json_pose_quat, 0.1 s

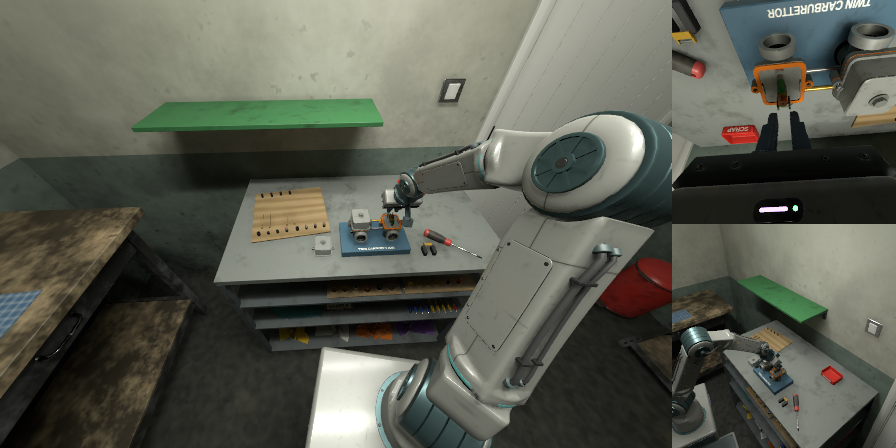R 601 42 150, 49 9 -87, -18 98 1, 15. Camera 3 161 672, 69 9 -72, 13 -99 0
{"arm": {"position": [0.601, 0.042, 0.150], "rotation": [0.255, -0.086, 0.963, 0.026], "gripper": 0.015}}

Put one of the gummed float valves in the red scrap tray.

{"arm": {"position": [0.601, 0.042, 0.141], "rotation": [0.259, -0.091, 0.961, 0.026]}}
